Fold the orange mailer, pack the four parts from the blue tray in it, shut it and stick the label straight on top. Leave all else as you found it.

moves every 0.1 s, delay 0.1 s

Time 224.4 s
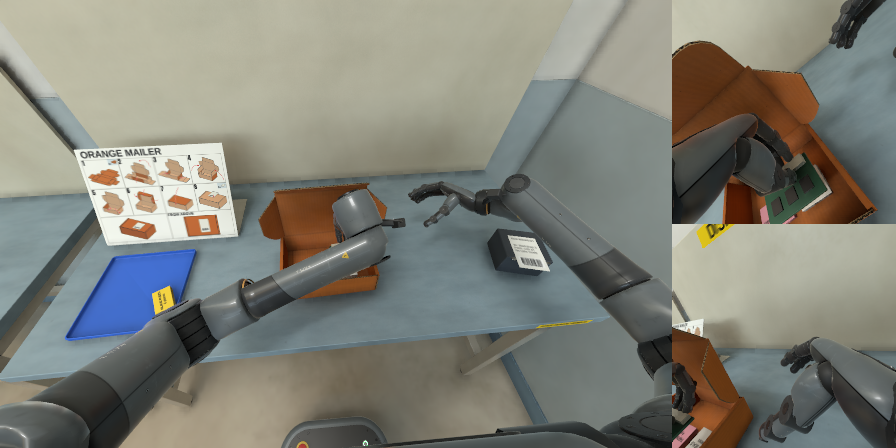C547 R563620374421562493482488597083t517497624i528596625m506597625r483596621e616586265 L512629350501600494512494401010t516468624i524442624m506443625r487444621e440604282

hold
hold
L499509503
L499519505
L499526507500499500500
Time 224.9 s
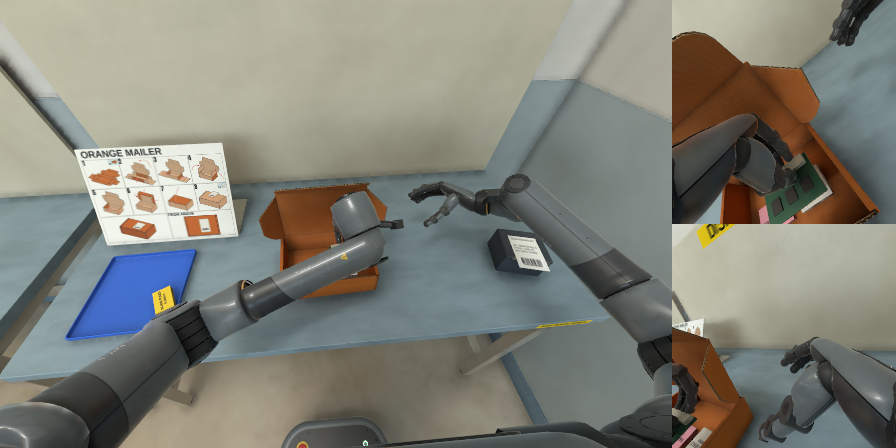C547 R563620374421562493482487597083t517497624i528596625m506597625r483596621e616586265 L512633351501600494512494401010t516468624i524442624m506443625r487444621e440605281

L499529507
L499527505t501489497i499507498m500505497r500500501
L499522502
L500520500
L500519500m500505498r500502499e499501498
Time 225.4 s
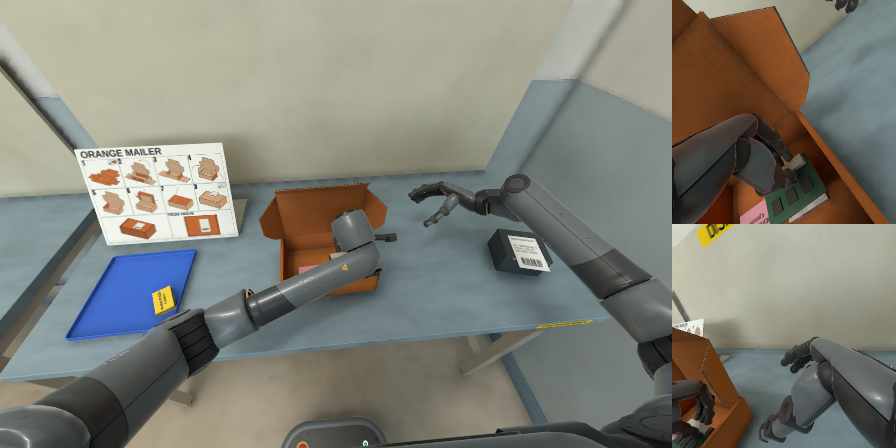C547 R563620373421562493482488597083t517497624i528596625m506597625r483596621e616586265 L511645353501600494513494401009t516469624i524443625m506443624r487444622e440607279

L500517500
L500513500
L500507500
L500501500
hold
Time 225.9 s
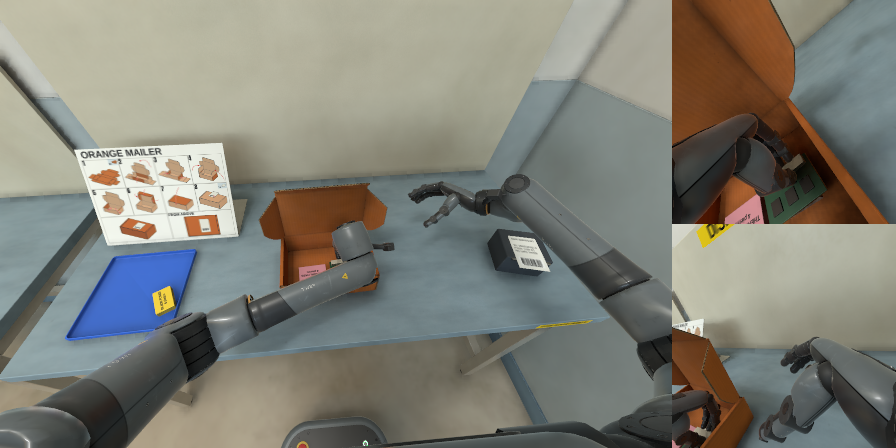C547 R563620373421562493482488597083t517497624i528596625m506597625r483596621e616586265 L512653353501600494513494401009t516469624i524443625m506443624r487445622e440608278

hold
L499500500t501491498i500505499m500503499r500501500
Lt500497500i500502500m500501500r500501500
Lt500501500i500499500m500499500r500499500
Lt500501500r500498500
Lt500501499i500498499m500498499r500497500
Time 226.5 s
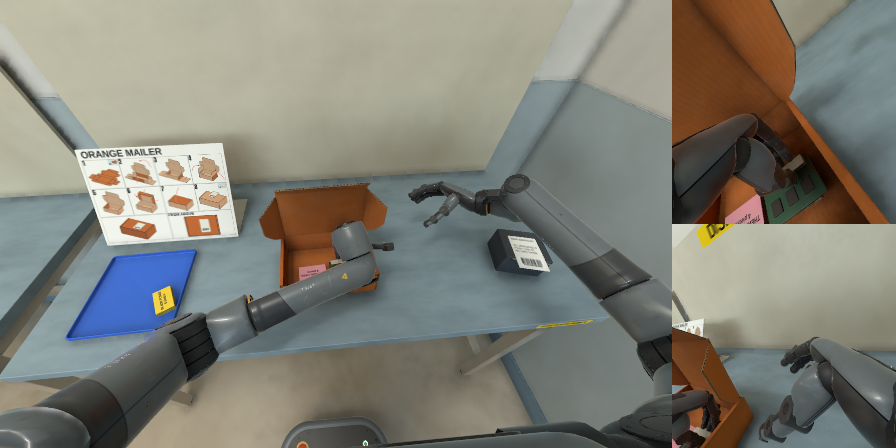C547 R563620374421562493482488597083t517497624i528596625m506597625r483596621e616586265 L511653353501600494513494401011t516470625i524442625m506443625r487445622e440608278

Lt500502500i500497500m500497500r500497500
Lt500503500i500496500m500496500r500497500
Lt500501500i500496500m500496500r499494500
Lt500498499
Lr500496499
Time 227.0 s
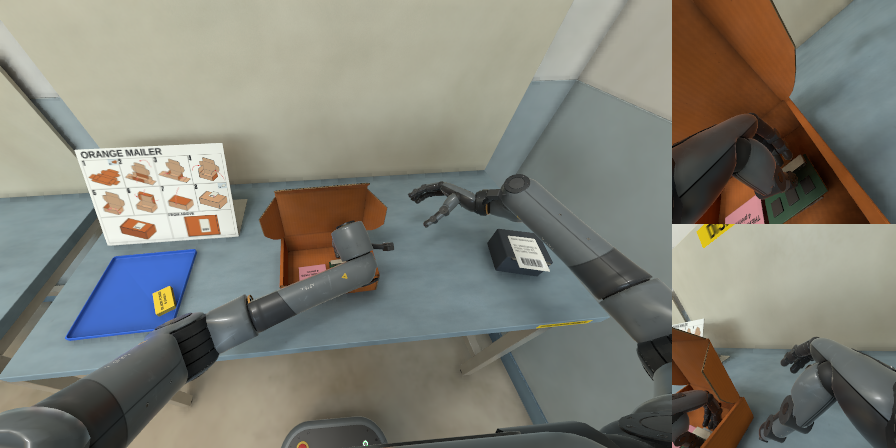C547 R563620374421562493482487597083t517497624i528596625m506597625r483596621e616586265 L511652353501600494513494401019t516473624i525438625m506438624r486440622e440608278

hold
L500498500t500499500
L500495500
L500486499
L500475498
